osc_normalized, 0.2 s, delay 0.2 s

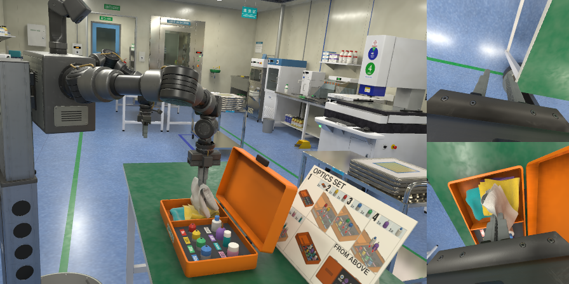R 409 -497 150, 0 0 -100, 96 -29 0, 3. L 573 291 133, 0 0 -100, -32 -95 0, 35. Base. Camera -307 -1439 607, 60 76 -25, 79 -60 9

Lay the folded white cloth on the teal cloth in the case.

[-0.085, 0.025, -0.057, 0.000, 0.000, 0.000, 1.00, 0.000, 0.000, 0.000, 0.000, 0.000, 0.000, 0.37, 0.000, 0.000, 0.000]
